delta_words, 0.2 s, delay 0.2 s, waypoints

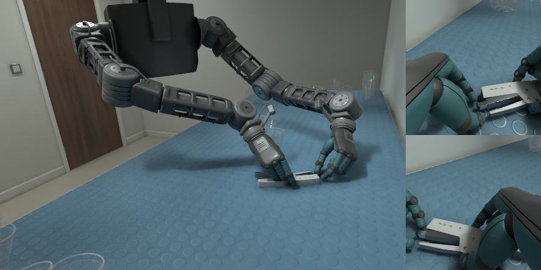R 208 349 622, 50 87 -1, -1 0 -100, 24, tips 15 20 124, 16 74 125, 7 44 67, -10 40 59. L 300 348 633, -57 82 -5, -9 0 100, 10, tips 15 -29 124, 15 -64 125, 6 -44 74, -10 -40 66. Base. Camera 365, -3 31 95, 100 9 0

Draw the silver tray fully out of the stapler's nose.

R right 0 close 15t502525493i503474493m500501495r500501498 L left 5 near 2 tipaway 0 open 1t500501500i500500500m500500500r500500500 B500500500
